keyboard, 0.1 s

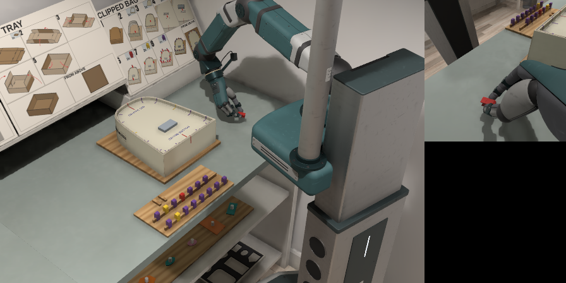R 102 1138 1667, 67 74 1, -26 25 -93, 1, tips 15 36 124, 16 59 125, 7 44 67. Base. Camera 1979, 0 60 80, 100 -1 0

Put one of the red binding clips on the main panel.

> r1 s1 i7 e3 j2 x1 index 0 -1 0
